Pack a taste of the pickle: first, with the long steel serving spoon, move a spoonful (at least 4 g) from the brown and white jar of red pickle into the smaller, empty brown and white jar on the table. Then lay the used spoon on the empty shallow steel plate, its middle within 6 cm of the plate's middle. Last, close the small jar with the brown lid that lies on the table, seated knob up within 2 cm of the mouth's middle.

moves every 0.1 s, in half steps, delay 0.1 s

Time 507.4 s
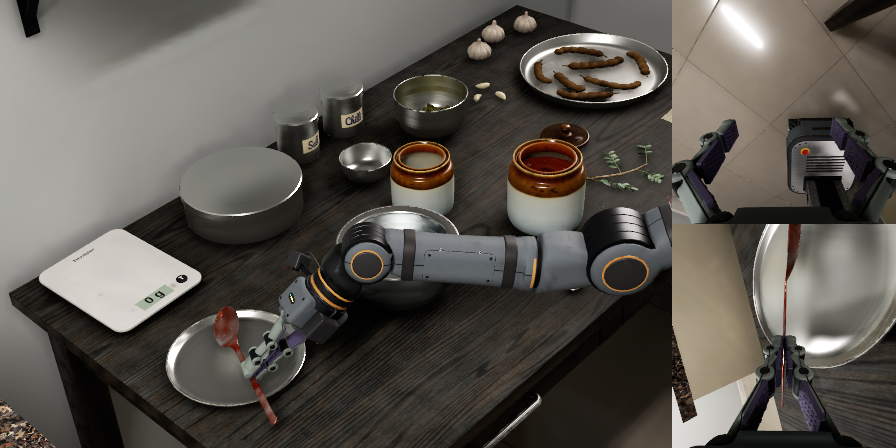C535 R451755535430570486565571528002e573717541 L527805429500600500499500600106e608754430

R503506500500500500518
hold
hold
hold
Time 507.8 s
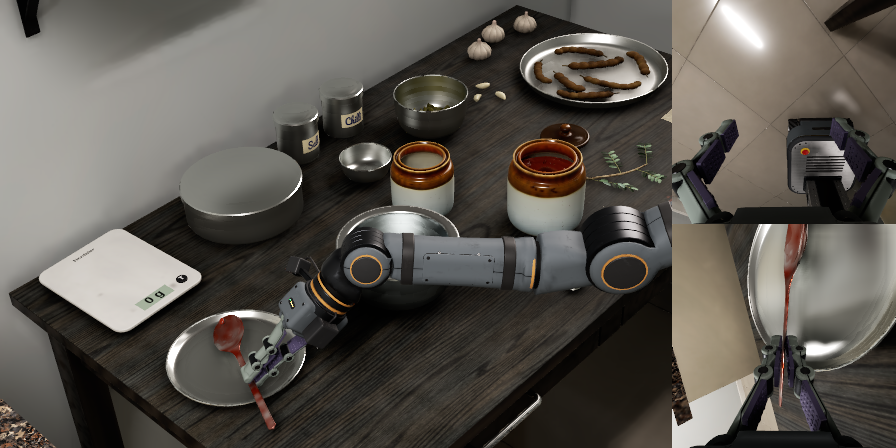C535 R451757535430570486565570528010e572716541 L527805429500600500499500600106e608754430

hold
hold
R506498499
R512498501
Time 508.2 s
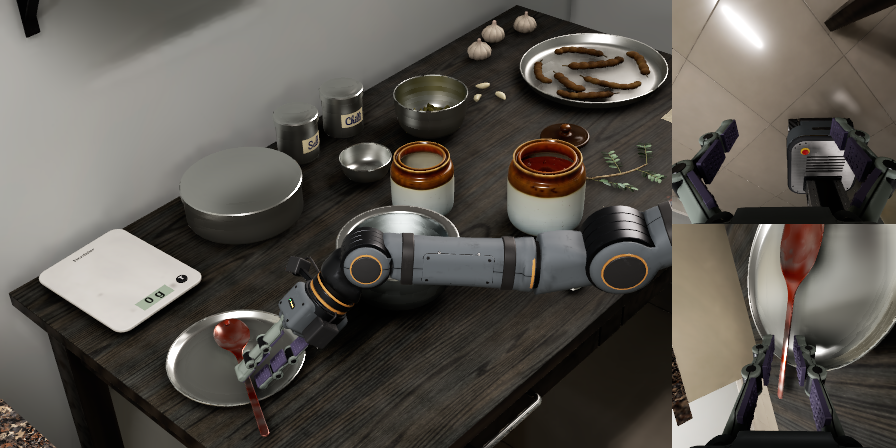C535 R451757535430570486565570528024e572716541 L527805429500600500499500600106e608754430

R518498503
R525496506
R528494506
R524494505
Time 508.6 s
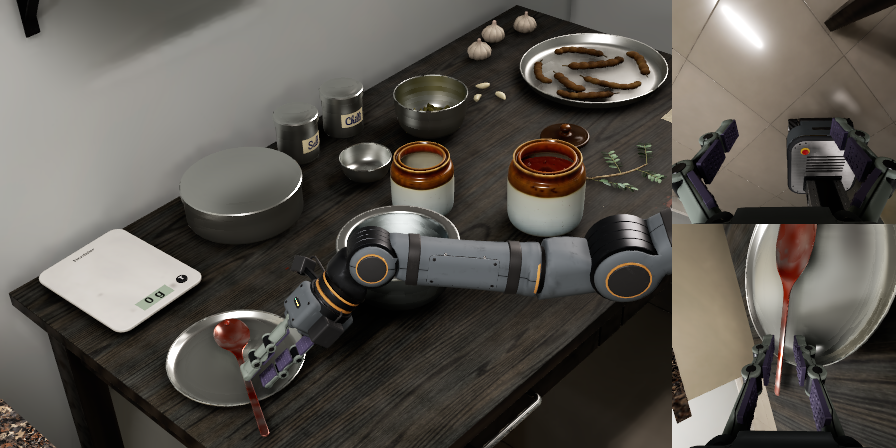C535 R453757536430570486565570528024e574720541 L527805429500600500499500600106e608754430

hold
hold
hold
hold
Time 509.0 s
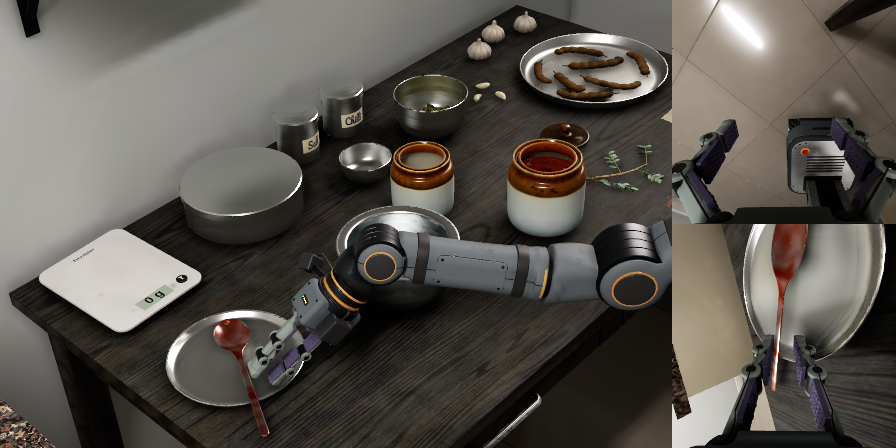C535 R455756536430570486565570528024e576724542 L527805429500600500499500600106e608754430

hold
hold
R501498498
hold
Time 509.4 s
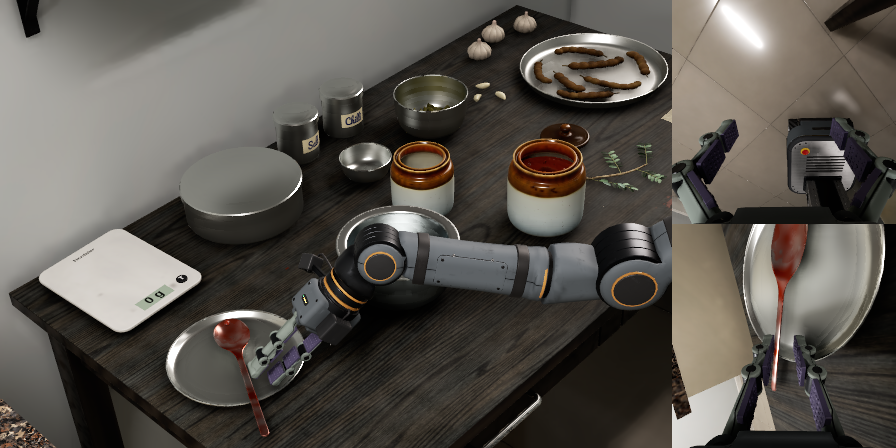C535 R455756536430570486565570528024e576724542 L527805429500600500499500600106e608754430

hold
hold
hold
hold
